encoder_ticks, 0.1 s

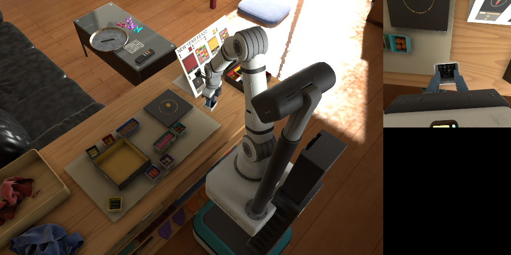R joints 20 21 129 1 30 -33, 436 -132 141, 1 1 -100, 21 -98 0, 34. Torso joints 494. Base. Camera -212 643 1308, 42 -41 -81, -70 -71 0
2270,2285,3514,2057,2390,1678,34,494,0,0,2048

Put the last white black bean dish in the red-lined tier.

2356,2309,3470,2048,2412,1618,38,494,0,0,2048
